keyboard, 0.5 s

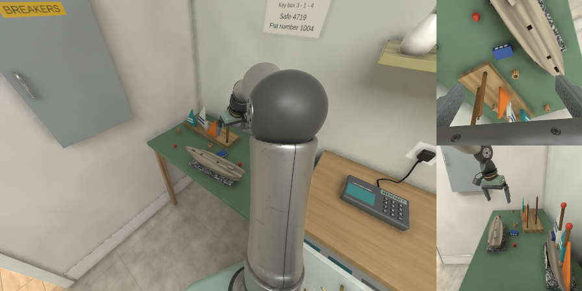R 54 443 610, -14 94 31, -91 0 -42, 110. Head -19 41. Camera 1525, 0 66 75, 100 0 0

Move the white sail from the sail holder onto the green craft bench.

> a12 f5 w25 i1 e12 j6 x51
